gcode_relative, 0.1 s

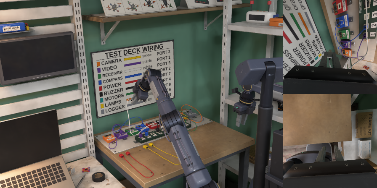R 288 -236 130, 21 0 -98, 0 -100 0, 27. L 716 134 218, 66 15 -74, -73 37 -57, 15. Base. Camera -767 988 821, 81 -49 -32, -53 -84 -5

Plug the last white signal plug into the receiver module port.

T1 G91 G1 X-0.4 Y0.1 Z0.2
T2 G91 G1 X2.2 Y0.4 Z-18.6 A5.3 B1.0 C-7.6 S0.0
